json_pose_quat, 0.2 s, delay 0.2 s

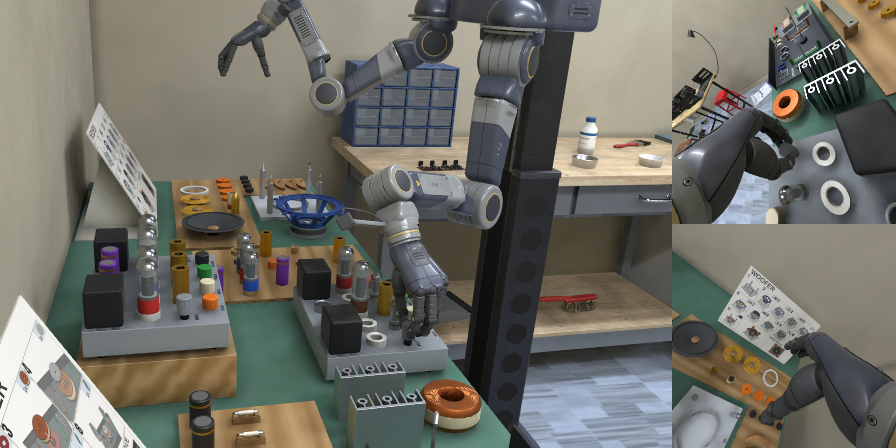R 541 -376 375, 0 0 -100, 100 0 0, 96, tips 15 -12 123, 21 106 124, 4 106 125, -13 107 122, -28 104 102. L 377 541 75, 0 0 -100, 29 -96 0, 15, tips 14 -31 124, 23 -61 125, 7 -61 125, -10 -40 62, -21 -40 55. Base. Camera 774 1480 595, -25 -91 -33, -97 25 6
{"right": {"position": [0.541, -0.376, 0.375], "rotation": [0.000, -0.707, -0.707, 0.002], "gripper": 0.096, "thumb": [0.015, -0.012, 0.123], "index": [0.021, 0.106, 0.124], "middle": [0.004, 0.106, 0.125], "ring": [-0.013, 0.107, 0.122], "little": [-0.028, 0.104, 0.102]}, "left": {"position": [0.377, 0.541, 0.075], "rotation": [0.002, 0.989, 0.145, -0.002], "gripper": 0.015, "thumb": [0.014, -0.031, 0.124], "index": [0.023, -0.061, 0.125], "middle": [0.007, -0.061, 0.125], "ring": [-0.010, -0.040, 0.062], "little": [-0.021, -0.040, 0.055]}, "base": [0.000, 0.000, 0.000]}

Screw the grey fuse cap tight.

{"right": {"position": [0.540, -0.376, 0.375], "rotation": [0.000, -0.707, -0.707, 0.001]}, "left": {"position": [0.377, 0.541, 0.076], "rotation": [0.002, 0.963, -0.270, 0.001], "gripper": 0.000, "thumb": [0.016, -0.050, 0.119], "index": [0.022, -0.053, 0.123], "middle": [0.006, -0.053, 0.122], "ring": [-0.010, -0.041, 0.058], "little": [-0.021, -0.040, 0.053]}}
